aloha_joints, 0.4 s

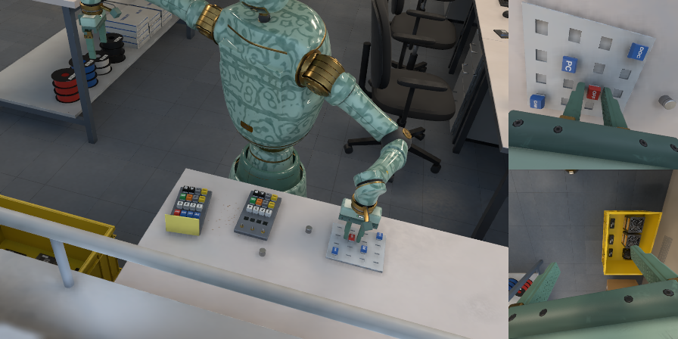R joints 144 75 -111 102 -126 135 -154, 443 -438 1054, 0 0 -100, 76 65 0, 110. L joints -27 44 45 115 102 -123 -119, 263 542 767, 2 -2 -100, 45 -89 2, 27. Torso joints 236. Base. Camera 1208 927 1817, -59 -49 -65, -68 73 7
[-0.471, 0.775, 0.788, 2.014, 1.772, -2.153, -2.080, 0.24, 2.511, 1.313, -1.943, 1.780, -2.204, 2.353, -2.681, 1.00, 0.236, 0.000, 0.000, 0.000]

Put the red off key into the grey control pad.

[-0.470, 0.776, 0.782, 2.017, 1.763, -2.153, -2.075, 0.00, 2.510, 1.313, -1.943, 1.779, -2.204, 2.352, -2.681, 1.00, 0.236, 0.000, 0.000, 0.000]
